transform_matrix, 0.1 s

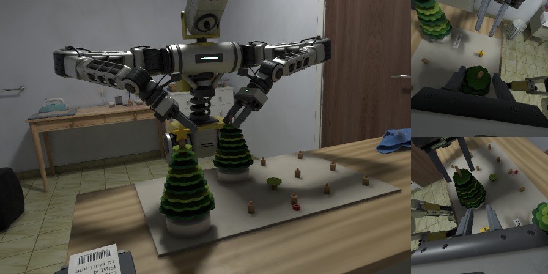R 404 -188 196, 19 68 -71, 97 -26 0, 29. L 400 -58 195, -2 -71 -71, -100 2 0, 61. Base. Camera 1219 -460 377, -91 34 -24, 37 93 -6
right matrix: 0.185 0.965 0.185 0.404 0.681 -0.261 0.684 -0.188 0.709 -0.001 -0.705 0.196; gripper: 0.029
left matrix: -0.016 -1.000 -0.015 0.400 -0.708 0.022 -0.706 -0.058 0.706 0.000 -0.708 0.195; gripper: 0.061
base: 0.000 0.000 0.000

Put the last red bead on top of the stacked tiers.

right matrix: 0.185 0.965 0.185 0.403 0.681 -0.261 0.684 -0.188 0.709 0.000 -0.705 0.196
left matrix: -0.006 -1.000 -0.006 0.402 -0.708 0.009 -0.706 -0.038 0.706 0.000 -0.708 0.207
